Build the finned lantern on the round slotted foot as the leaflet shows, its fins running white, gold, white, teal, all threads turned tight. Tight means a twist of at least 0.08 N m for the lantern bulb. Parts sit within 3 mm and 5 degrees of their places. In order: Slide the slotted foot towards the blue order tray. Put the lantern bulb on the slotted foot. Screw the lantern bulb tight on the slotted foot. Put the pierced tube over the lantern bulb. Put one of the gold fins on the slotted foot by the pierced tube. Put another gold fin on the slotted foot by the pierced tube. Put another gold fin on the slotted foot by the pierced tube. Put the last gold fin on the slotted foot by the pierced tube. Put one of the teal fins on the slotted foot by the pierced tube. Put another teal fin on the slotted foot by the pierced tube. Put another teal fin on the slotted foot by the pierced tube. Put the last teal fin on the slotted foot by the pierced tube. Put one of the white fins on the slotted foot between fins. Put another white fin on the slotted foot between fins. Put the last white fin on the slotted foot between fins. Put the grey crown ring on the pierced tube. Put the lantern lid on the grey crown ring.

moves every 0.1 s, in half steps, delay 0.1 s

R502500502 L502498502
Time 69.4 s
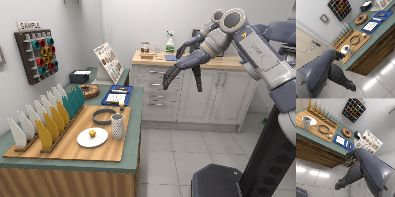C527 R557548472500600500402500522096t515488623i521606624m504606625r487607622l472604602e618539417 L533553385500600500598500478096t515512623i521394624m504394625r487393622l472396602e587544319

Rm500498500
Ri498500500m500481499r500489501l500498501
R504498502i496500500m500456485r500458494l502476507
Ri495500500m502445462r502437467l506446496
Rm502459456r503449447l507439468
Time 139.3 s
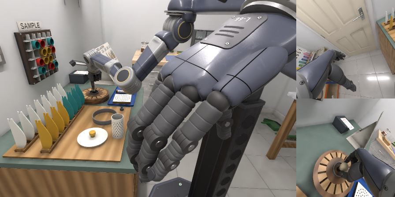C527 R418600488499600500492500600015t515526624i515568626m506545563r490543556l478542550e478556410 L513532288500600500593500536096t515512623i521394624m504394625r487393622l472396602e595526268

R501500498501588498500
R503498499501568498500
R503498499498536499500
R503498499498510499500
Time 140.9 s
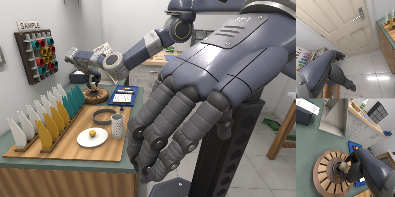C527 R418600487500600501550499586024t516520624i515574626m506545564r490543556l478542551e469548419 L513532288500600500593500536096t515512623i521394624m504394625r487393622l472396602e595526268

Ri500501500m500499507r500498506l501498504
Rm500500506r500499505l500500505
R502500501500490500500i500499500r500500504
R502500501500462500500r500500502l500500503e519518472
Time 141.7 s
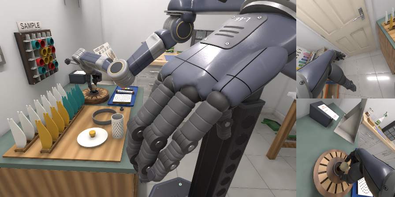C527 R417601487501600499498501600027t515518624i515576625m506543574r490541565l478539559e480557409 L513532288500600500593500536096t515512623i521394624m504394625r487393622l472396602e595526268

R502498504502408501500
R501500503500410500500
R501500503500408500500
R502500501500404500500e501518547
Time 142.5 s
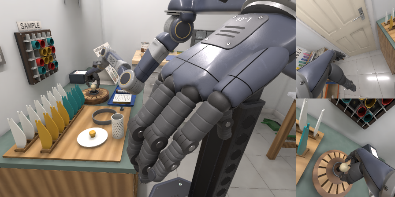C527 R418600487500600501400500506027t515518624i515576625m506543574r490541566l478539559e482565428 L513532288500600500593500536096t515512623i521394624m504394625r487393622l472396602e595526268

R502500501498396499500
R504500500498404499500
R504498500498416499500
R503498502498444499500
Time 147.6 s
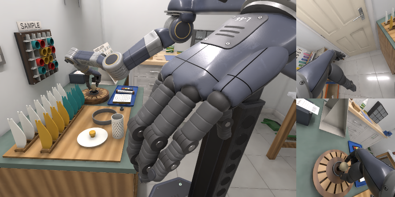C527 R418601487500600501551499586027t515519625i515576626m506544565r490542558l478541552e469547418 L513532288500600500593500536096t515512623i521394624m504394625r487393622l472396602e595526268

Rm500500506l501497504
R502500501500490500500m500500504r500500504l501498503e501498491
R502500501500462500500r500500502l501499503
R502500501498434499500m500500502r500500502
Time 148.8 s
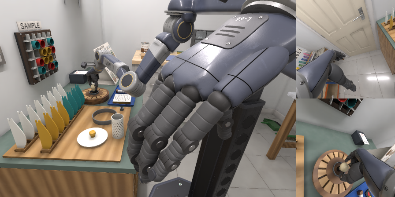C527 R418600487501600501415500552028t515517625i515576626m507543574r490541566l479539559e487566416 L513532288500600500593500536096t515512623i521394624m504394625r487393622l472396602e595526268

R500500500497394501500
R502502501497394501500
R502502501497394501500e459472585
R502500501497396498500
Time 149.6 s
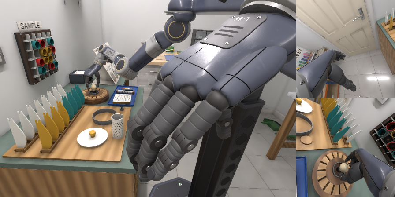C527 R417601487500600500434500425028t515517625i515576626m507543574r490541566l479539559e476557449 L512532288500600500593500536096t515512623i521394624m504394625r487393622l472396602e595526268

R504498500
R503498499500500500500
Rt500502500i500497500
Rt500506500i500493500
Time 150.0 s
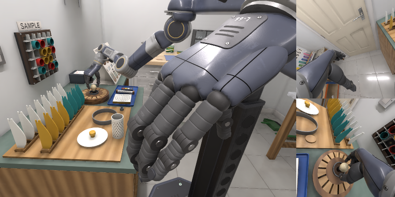C527 R418601487500600500436500424027t515517625i515576626m507543574r490541566l479539559e475557450 L513532288500600500593500536096t515512623i521394624m504394625r487393622l472396602e595526268

hold
Rt500505500i500493500
Rt500505500i500493500
Rt500505500i501493500
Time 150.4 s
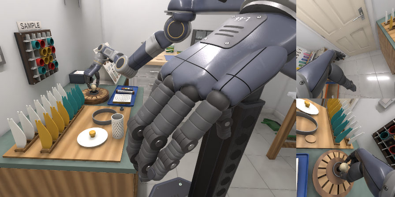C527 R418601487500600500435500424017t515523625i515568626m507543574r490541566l479539559e475557450 L513532288500600500593500536096t515512623i521394624m504394625r487393622l472396602e595526268

Rt500502499i501495499
Rt500507498i501491497m500500498r500500499l500500499
Rt501511497i502487496m500500497r500500497l500500497
Rt501513497i502487496m500500497l501500497
Rm500500497r500500497
Rm500500497r500500497l501501498
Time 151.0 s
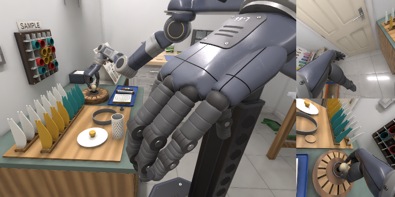C527 R417601487500600500435500424016t515524624i515567626m507544572r490541563l479539556e475557450 L512532288500600500593500536096t515512623i521394624m504394625r487393622l472396602e595526268

Rt501511498m500500497l500500498
R503498499500522500500m500500497r500500497l500500498
R503498499500554500500m500500497r500500497l500500498e510524450
R503498499500578500500
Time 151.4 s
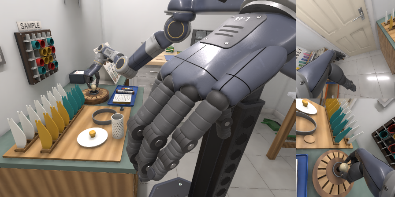C527 R417601487500600500430500428016t515524624i515567625m507544568r490540560l479540554e476558448 L512532288500600500593500536096t515512623i521394624m504394625r487393622l472396602e595526268

R503498499502594501500m500500497r500501497l500501498
R503498499502602501500e536534410
R504500500500604500500
R504500500500604500500t503511498m500501498r499501499l500501499
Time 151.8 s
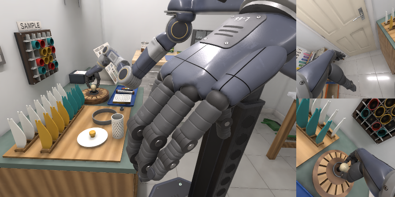C527 R417601487500600500400500499016t514524624i515567625m507544564r490541557l479541552e484566426 L512532288500600500593500536096t515512623i521394624m504394625r487393622l472396602e594526268

R503498499500604500500e523502425
R503500499500602500500
R503500499501598498500
R501500498501596498500
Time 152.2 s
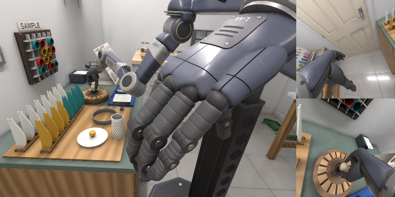C527 R418601488500600499422500563016t515525624i515568626m507545563r490542556l478541551e487566415 L513532288500600500593500536096t515512623i521394624m504394625r487393622l472396602e594526268

R502500497501594498500
R502500497501596498500
R499500497501600498500
R501500498501598498500
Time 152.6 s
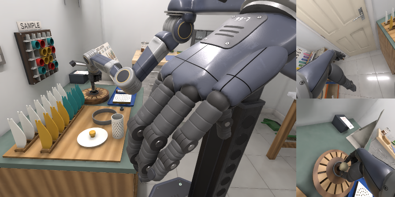C527 R418601488499600500494500600016t516526624i515568626m507545563r490542556l478541551e478556411 L513532288500600500593500536096t515512623i521394624m504394625r487393622l472396602e594526268

R501498498501588498500
R500498500501566498500
R500498500500532500500
hold
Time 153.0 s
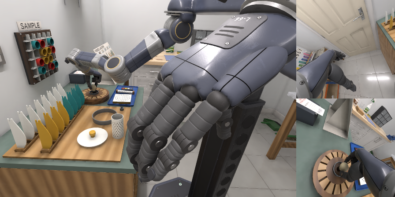C527 R418601488500600501549499587016t515525624i515568626m507545563r490542556l478541551e470549419 L512532288500600500593500536096t515512623i521394624m504394625r487393622l472396602e595526268

hold
R501498498498500499500
hold
hold
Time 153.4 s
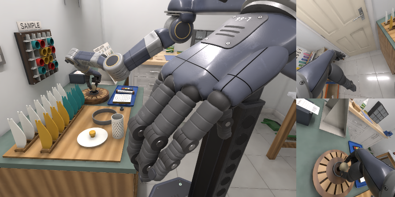C527 R418601488500600501550500586016t515525624i515568626m507545563r490542556l478541551e469548419 L513532288500600500593500536096t515512623i521394624m504394625r487393622l472396602e595526268

Rt501508498i501492498m500500501r500500501l500500501
Rt500497500i500503500m500500502r500499502
Rt499495500i501505500m500500503l500499502
Rt493496500i506503500r500500502l501499502
Rt487501500i513498500m500500502r500500502
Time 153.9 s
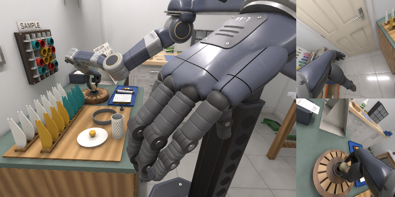C527 R418601487500600500550500586021t515522624i516572626m507545565r490541558l478541553e469548419 L513532288500600500593500536096t515512623i521394624m504394625r487393622l472396602e595526268

Rt483507500i516493500m500500502r500500502l501500502
Rt487509500i512491500r500500502
Rt495510500i504491499m500500502
Rt505512500i496489498l500500501
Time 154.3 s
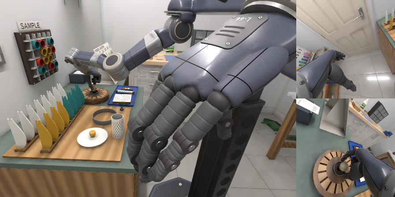C527 R418601487500600500550500587014t498527625i532566626m507545567r490541560l479541555e469548419 L513532288500600500593500536096t515512623i521394624m504394625r487393622l472396602e595526268

Rt510513499i493487497r500500501
Rt511507500i493490498
Ri494491497
Rt511506499i493491497m500500501
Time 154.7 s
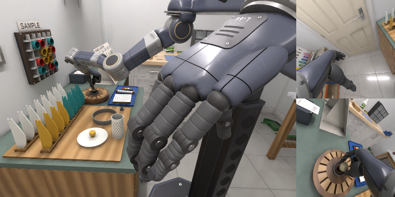C527 R418601487500600500550500586005t500533625i531562626m507545568r490541562l478541556e469548419 L513532288500600500593500536096t515512623i521394624m504394625r487393622l472396602e595526268

Rt512507498i493491496
Rt513507497i492491496
Rt513509497i491490496
Rt513510497i492489497r500499501
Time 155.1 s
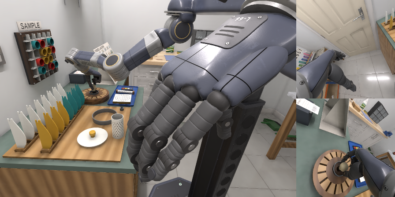C527 R418601487500600500550500586010t505529625i527565626m507545569r490541562l478541556e469548419 L513532288500600500593500536096t515512623i521394624m504394625r487393622l472396602e594526268

Rt512511497i493488497
hold
Rt506499500i496501500
Rt505496500i498503500
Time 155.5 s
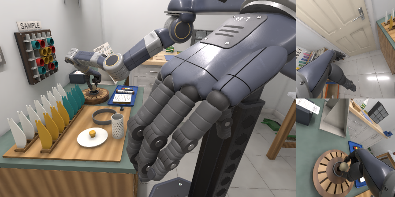C527 R418601487500600500550499587015t513527625i517568626m507545569r490540563l478541556e469548419 L513532288500600500593500536096t515512623i521394624m504394625r487393622l472396602e594526268

Rt504494500i498504500
Rt497496499i502502499l500500501
Rt488499499i510499499
Rt482505500i517495500
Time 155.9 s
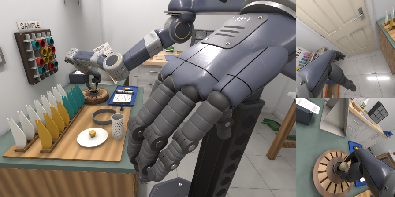C527 R418601487500600500550500587022t515521624i516572626m507545569r490540563l478540556e469548419 L513532288500600500593500536096t515512623i521394624m504394625r487393622l472396602e595526268

Rt483509500i517492500
Rt491510500i509491499l501500500
Rt501511500i499489498
R502500501t509513499i493487497
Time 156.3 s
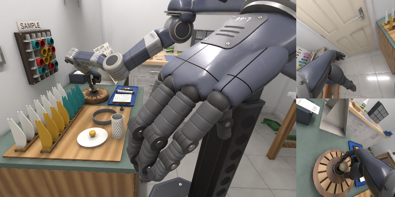C527 R418601487500600500550500586011t497529624i534565626m507545569r490540563l478541557e469548419 L513532288500600500593500536096t515512623i521394624m504394625r487393622l472396602e595526268

Rt510512499i492488497
Rt510507500i493491498
Rt511506499i493491497
Rt512506499i492491497
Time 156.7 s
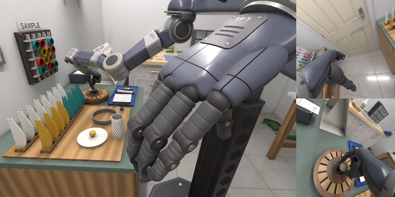C527 R417601487500600500550500587004t500534624i531561626m507545569r490540563l479541556e469548419 L513532288500600500593500536096t515512623i521394624m504394625r487393622l472396602e595526268

Rt513506498i491492496
Rt515507498i491491496
Rt515508497i491490496
Rt515510497i492489496
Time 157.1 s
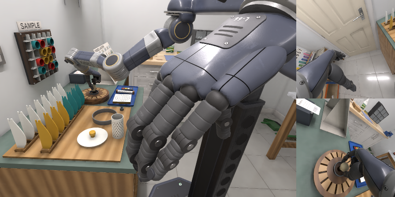C527 R417601488500600500550500587011t504529624i524566626m507545569r490540563l479541556e469548419 L512532288500600500593500536096t515512623i521394624m504394625r487393622l472396602e595526268

Rt515511498i494488497
Rt514512498
Rt510507499i499492498
Rt508498500i499500499
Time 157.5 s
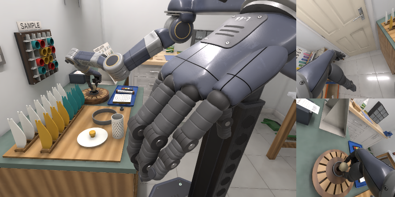C527 R418601487500600500550500587013t509528624i516568626m507545569r490540563l479541556e470548419 L513532288500600500593500536096t515512623i521394624m504394625r487393622l472396602e595526268

Rt508493501i498505500
hold
Rt502496500i500502500
Rt499498500
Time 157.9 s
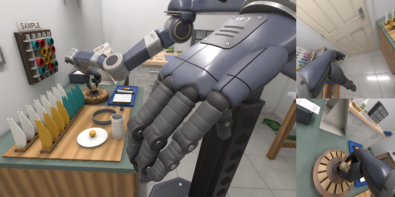C527 R417601487500600500550500587022t517522625i514572626m507545569r490540563l479541556e469548419 L512532288500600500593500536096t515512623i521394624m504394625r487393622l472396602e594526268

R503498502i501500500
Rt500501500
Rt499500500m500500502r500500501l500500501
Rm499499505r500500502l500499503
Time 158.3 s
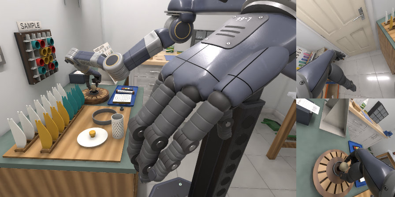C527 R418601487500600500550500586022t516521625i515573626m507545570r490540563l479540557e469548419 L513532288500600500593500536096t515512623i521394624m504394625r487393622l472396602e595526268

Rr500500502
R502482501t499493500i500507500m500500502r500500502e495488493
R502452501500498500500t499485500i500515500m500500501
R513442482500490500500t500485500i500515500r500500501
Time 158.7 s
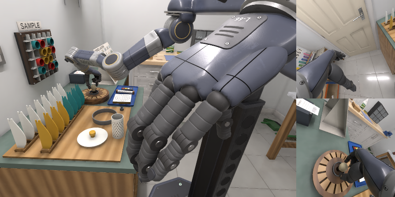C527 R417598487500600500550500587027t515518625i515576626m506544574r490540565l479540559e469547418 L513532288500600500593500536096t515512623i521394624m504394625r487393622l472396602e595526268

R533458447500476500500i500510499
R547478423500466500500
R554488411500464500500e582542416
R557490411500464500500e590540425
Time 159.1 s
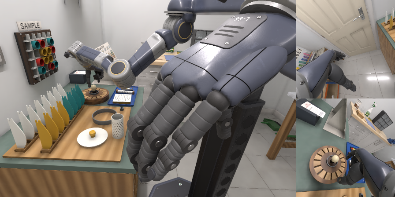C527 R426590472499600500529500596047t515505625i515589625m506544574r490540566l479540559e482553400 L513532288500600500593500536096t515512623i521394624m504394625r487393622l472396602e595526268

R557492411501464498500e597540441
R556494412499464497500e601538455
R554496411498464499500e603534467
R555496409498464499500e605532478
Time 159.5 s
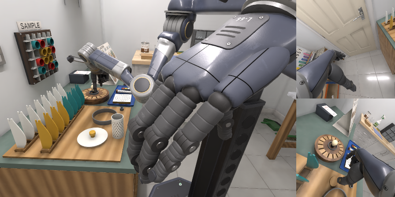C527 R438588451499600501500499600047t515504625i515589625m506544574r490540566l479540559e505562389 L513532288500600500593500536096t515512623i521394624m504394625r487393622l472396602e595526268

R557494411499464497500e603530491
R555494409499464497500e598528502
R555496409498464499500e595524512
R555496409498464499500e590520520
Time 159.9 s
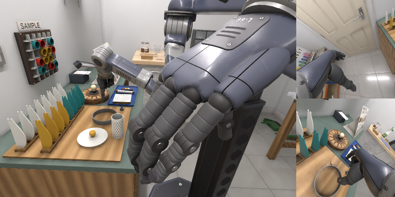C527 R450587431499600501472499596047t515504625i515589625m506544574r490540566l479540559e528569390 L513532288500600500593500536096t515512623i521394624m504394625r487393622l472396602e594526268

R555496409499466497500e582516527
R555496409499466497500e572512531
R555496409498464499500e564510533
R553498413498466499500e554508531
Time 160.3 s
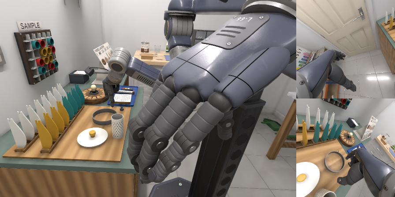C527 R462586410499600501447499585047t515504625i515589625m506544574r490540566l479540559e545573398 L513532288500600500593500536096t515512623i521394624m504394625r487393622l472396602e594526268

R550502418499468497500e543504530
R541510434499474497500
R528516456498482499500
R515514479498490499500
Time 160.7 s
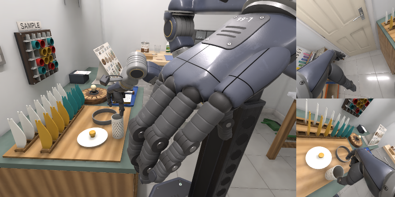C527 R471587396499600501432499573047t515504625i515589625m506544574r490540566l479540559e552574403 L513532288500600500593500536096t515512623i521394624m504394625r487393622l472396602e594525268

R507508492
hold
hold
hold
hold
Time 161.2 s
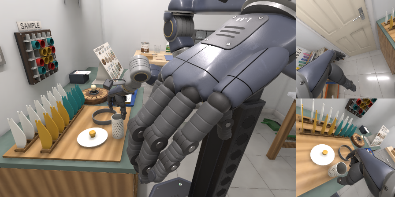C527 R472588394500600500430500571047t515504625i515589625m506544574r490540566l479540559e553574405 L513532288500600500593500536096t515512623i521394624m504394625r487393622l472396602e594526268

hold
R499500506
hold
hold
hold
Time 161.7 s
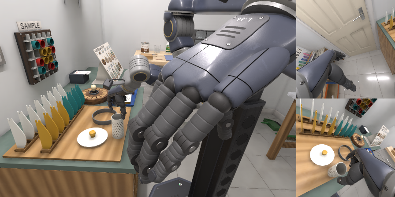C527 R472588394500600500430500571047t515504625i515589625m506544574r490540566l479540559e553574405 L513532288500600500593500536096t515512623i521394624m504394625r487393622l472396602e594526268

R502512504t500504500i500494501
R504526505501498498500
R504530505i500495500
R502530504t500503500i500497500
